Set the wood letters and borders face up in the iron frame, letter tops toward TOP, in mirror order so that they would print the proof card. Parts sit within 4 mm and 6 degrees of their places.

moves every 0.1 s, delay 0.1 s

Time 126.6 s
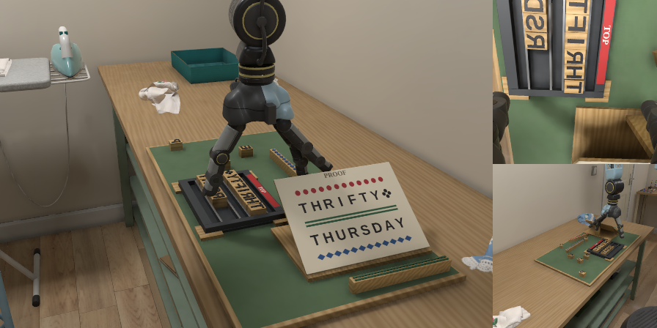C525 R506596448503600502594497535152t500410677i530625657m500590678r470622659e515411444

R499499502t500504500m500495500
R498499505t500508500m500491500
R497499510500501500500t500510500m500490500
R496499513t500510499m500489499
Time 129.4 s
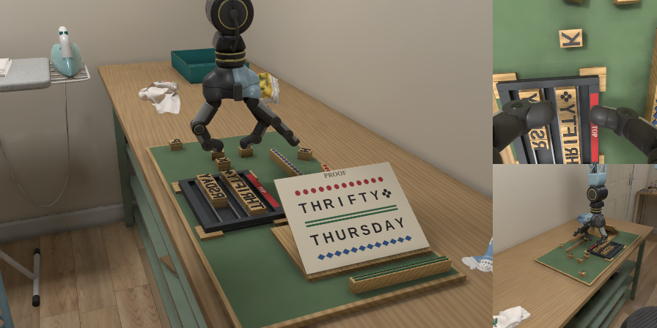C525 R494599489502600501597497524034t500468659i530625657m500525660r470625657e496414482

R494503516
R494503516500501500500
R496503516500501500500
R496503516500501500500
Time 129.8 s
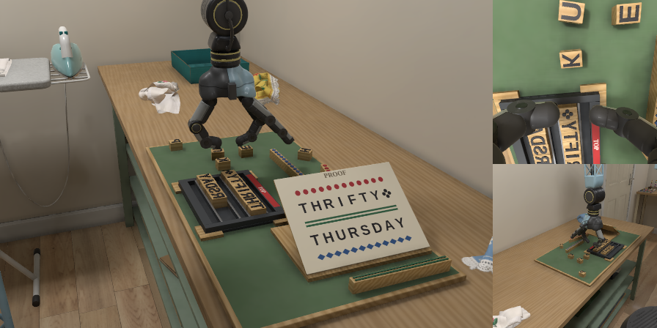C525 R491600495503600501597497522030t500472658i530625657m500525660r470625657e491415489

R495503516500501500500
R494503516500501500500
R495504516500502500500
R495504516
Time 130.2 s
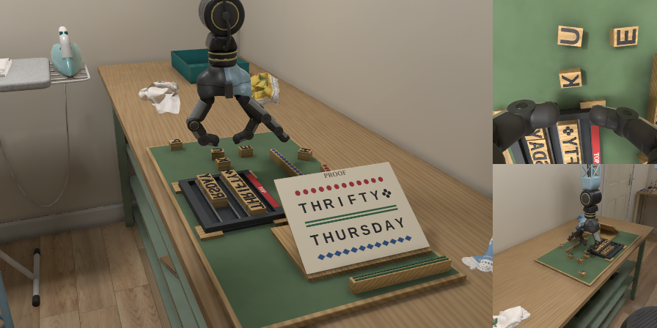C525 R489601502503600501598497521030t500472658i530625657m500525660r470625657e486416494

R495504516500501500500
R495504516500501500500
R495504515
R495504516500501500500
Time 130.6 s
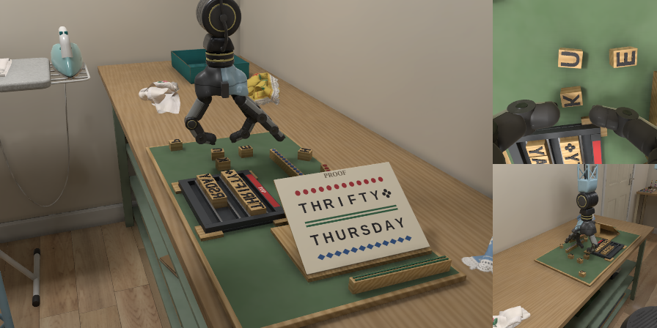C525 R487603508502600500598498519030t500472658i530625657m500525660r470625657e481418500

R495504516500501499500
R495505515500502499500
R495505515
R496505514501501500500
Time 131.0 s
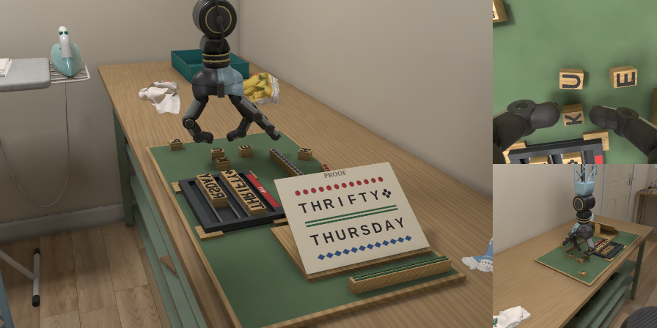C525 R486605514503600500598497517030t500472658i530625657m500525660r470625657e475421506

R496504510
R498503506
hold
hold
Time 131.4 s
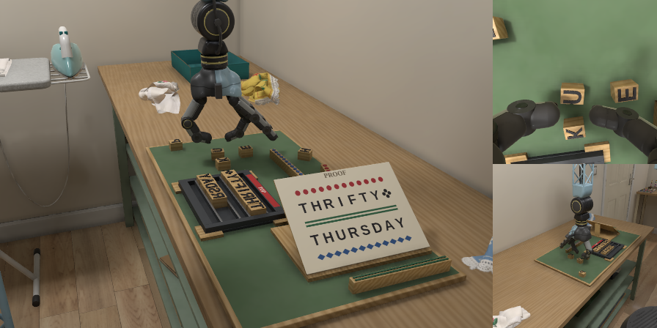C525 R484607519503600501599497516030t500472658i530625657m500525660r470625657e472423508

R500500500
hold
hold
R500507500
R499514500
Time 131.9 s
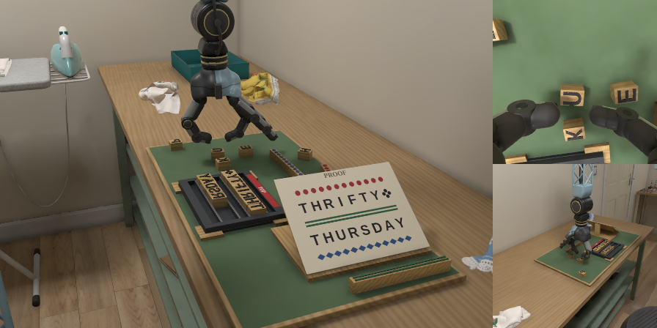C525 R484607519503600501599497516030t500472658i530625657m500525660r470625657e472423508

R499517500
R499514500
R500508500500501500500
hold
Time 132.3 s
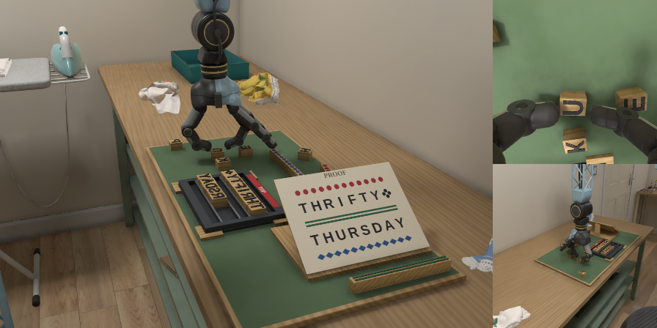C525 R484612519503600501599497516030t500472658i530625657m500525660r470625657e473428509

R500500500500500500500
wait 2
Rt500503500m500497500
Rt500504500m500495500
Rt500504500
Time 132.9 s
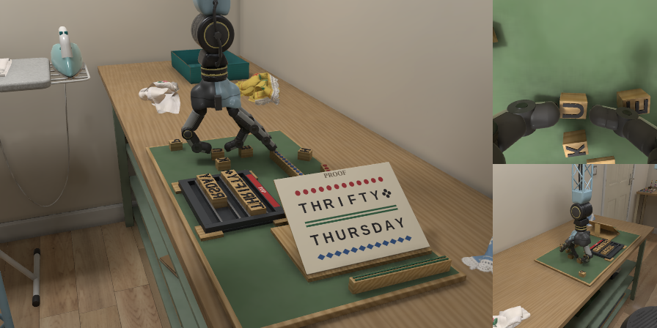C525 R484613519503600501599497516030t500472658i530625657m500525660r470625657e473429509

Rt500504499m500495500
Rt500500499i500499501m500498499r500499501
Ri500496504r500496504
Ri500494505r500494505
Rt500501500m500498500r500494505
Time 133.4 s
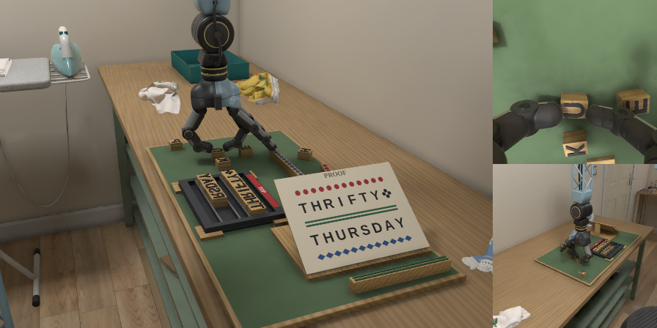C525 R484613519503600501599497516023t500475658i530624658m500521660r470624658e473429509

Ri500497502r500497502
Ri500497502r500497502
Ri500497502r500497502
Rt500502499m500497499
R500500500i500494504r500495504
R500499500i500494505m500496498r500493505
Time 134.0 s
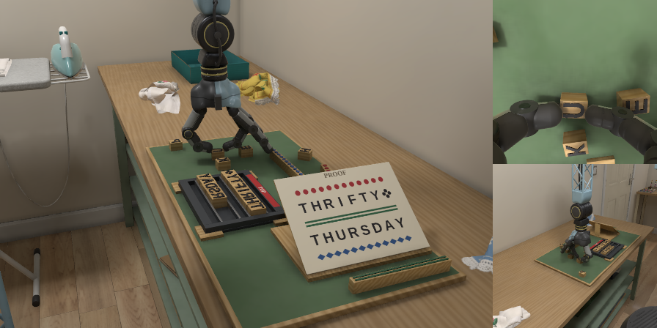C525 R484613519503600501599497516022t500475658i530616663m500521660r470616664e473429509

R500498500t500503499i500493505r500492505
R500495499i500493505r500493505
R500486499r500494504
R501479498500499500500i500495503r500495503
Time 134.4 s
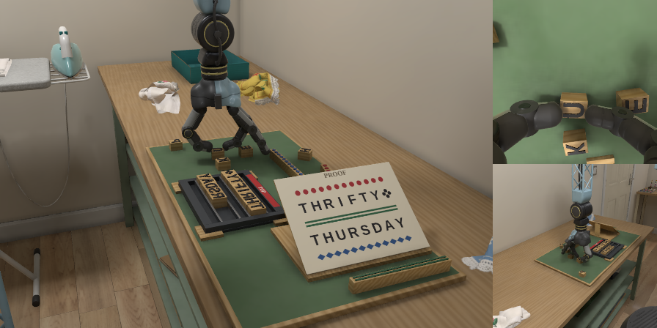C525 R484612519503600501599497516022t500475658i530609669m500521660r470608669e473428509

R501481494500491500500
R501489487500481500500
R502494478500469500500i500498501m500495498
R503494472500461500500
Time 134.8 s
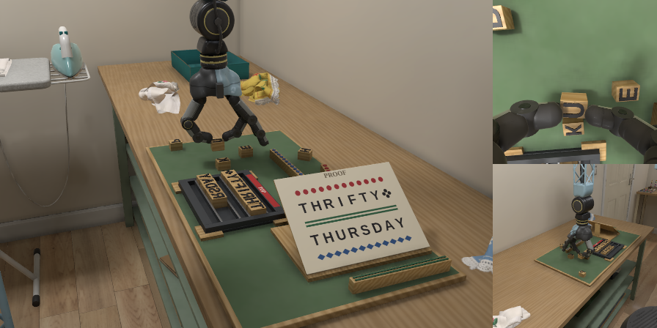C525 R484606516503600501596497528022t500475658i530605672m500521660r470603672e474422507

R502494469500457501500
R502494469500456501500
R503495469500456501500
R503496469500456500500
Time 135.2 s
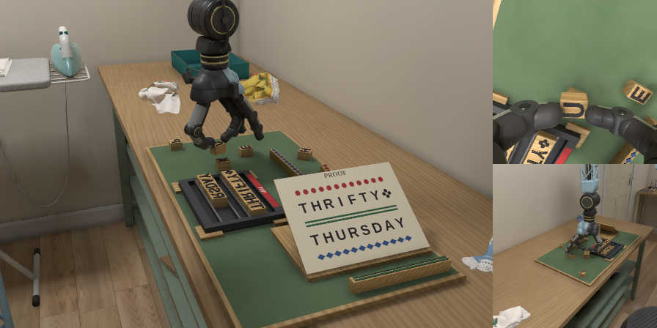C525 R485604507502600502571497570022t500475658i530603672m500521660r470603672e483419498

R503497469500456500500
R502497468499457500500
R502498469499457500500
R502498469500457500500
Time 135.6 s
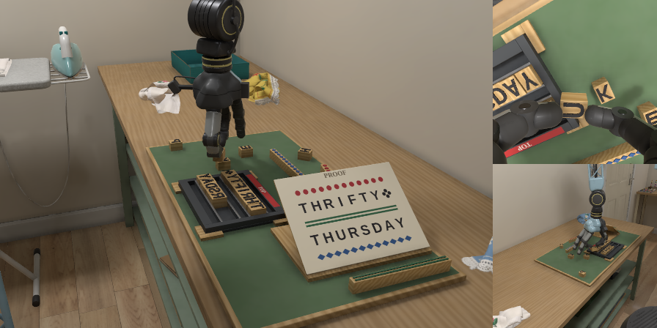C525 R486602493500600503509497600022t500475658i530603672m500521660r470603672e489417493

R503499469500456500500e508500492
R503499469500456500500e505501495
R503500469499456500500
R502500469499457500500
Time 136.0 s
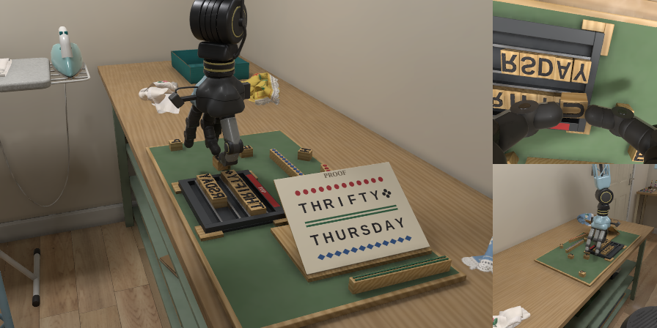C525 R487601482499600503456497590022t500475658i530603672m500521660r470603672e491417490

R502500470499457500500
R502501470500456500500
R503502469500456500500
R503502470500457500500
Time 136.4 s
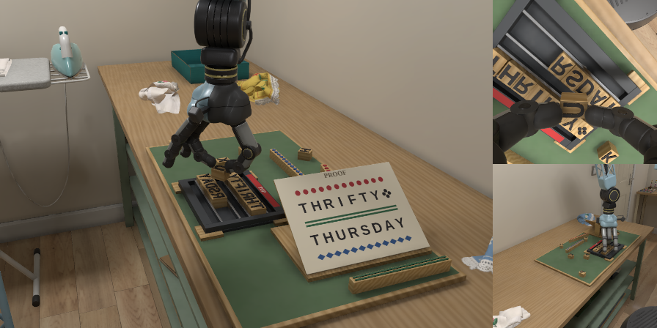C525 R488602468497600501409497541022t500475658i530603672m500521660r470603672e489420493

R503503470499458500500
R502503473499461500500
R501503479500470500500
R501503486500481499500
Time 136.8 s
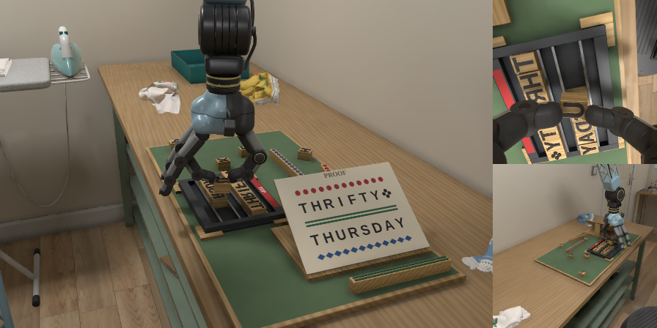C525 R489603457497600499401497489022t500475658i530603672m500521660r470603672e481428503

R501502493500491499500
hold
hold
R500500500500500500500
